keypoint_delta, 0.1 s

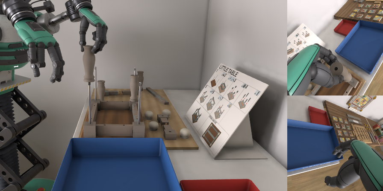R -245 154 704, -1 100 0, 83 1 -56, 60, tips 15 9 124, 23 84 126, 6 84 125, -10 40 66, -22 39 60. L -175 110 939, -12 97 -19, -91 -3 41, 26, tips 16 -23 126, 21 -65 125, 4 -63 126, -10 -40 66, -22 -39 60. Base. Camera 459, 1 27 96, 100 -4 0

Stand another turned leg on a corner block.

R500500500496500503504500498t500500500i500500500m500501500r500500500l500500500 L500505501514501493488500505t501483497i499511497m500505498r500501500l501500500 B500500500
